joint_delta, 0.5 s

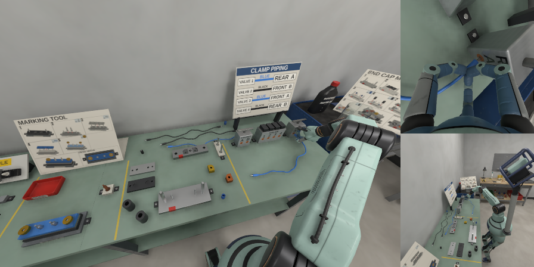R joints 59 61 56 45 48 -24, 465 -581 39, 54 -3 -84, 40 -87 29, 1, tips 0 -9 134, 5 3 129, -8 7 135. Torso joints 298. Base. Head -15 45. Camera 49 189 673, 68 -18 -71, -26 -97 0

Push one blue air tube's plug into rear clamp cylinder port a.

R504499517564490446499t500512491i492495494m515489487 B500500500
